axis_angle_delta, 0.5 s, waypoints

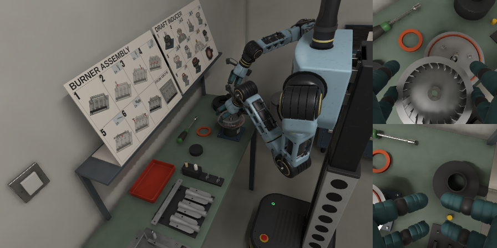R 443 -241 186, 49 12 -87, 24 -97 0, 12, tips 19 -14 109, 19 14 109, -19 15 109, -19 -14 109. L 372 -10 178, 45 -36 -82, -62 -78 0, 84, tips 19 50 131, 19 -50 131, -19 -54 131, -19 53 131. Base. Camera 44 868 876, 43 -66 -62, -88 -45 -13

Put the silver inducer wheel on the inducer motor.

right position: 0.0 0.0 0.0; gripper: 1.2; thumb: 0.0 0.0 0.1; index: 0.0 0.1 0.0; middle: 0.0 0.0 0.0; ring: 0.0 -0.1 0.0
left position: 0.0 0.0 0.0; gripper: 8.4; thumb: 0.0 0.0 0.0; index: 0.0 0.0 0.0; middle: 0.0 4.6 -0.5; ring: 0.0 -4.6 -0.5
base: 0.1 -1.6 0.0
